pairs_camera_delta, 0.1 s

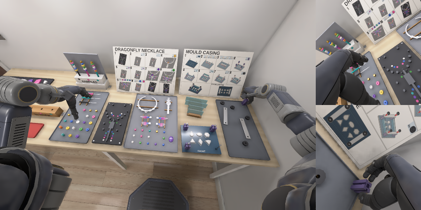R 575 -32 796, 30 58 76, -1 -79 61, 31, tips 15 24 124, 24 70 125, 6 70 126, -10 40 66, -21 39 59. L -333 2 543, 0 61 79, -9 79 -61, 96, tips 15 12 123, 21 -106 124, 4 -106 125, -13 -107 122, -28 -104 102. Base. Camera 663, 0 -61 -80

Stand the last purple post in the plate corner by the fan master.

R: position x=+1 y=+2 z=+3 rotation rx=+0.1 ry=+0.1 rz=+0.0 grip=+1 thumb thumb_x=-1 thumb_y=+0 thumb_z=+0 index index_x=+0 index_y=+0 index_z=+0 ring ring_x=+0 ring_y=-1 ring_z=-1 little little_x=+0 little_y=+0 little_z=+0 | L: position x=+0 y=+0 z=+0 rotation rx=+0.0 ry=+0.0 rz=+0.0 | base forward=+0 left=+0 turn_left=+0.0
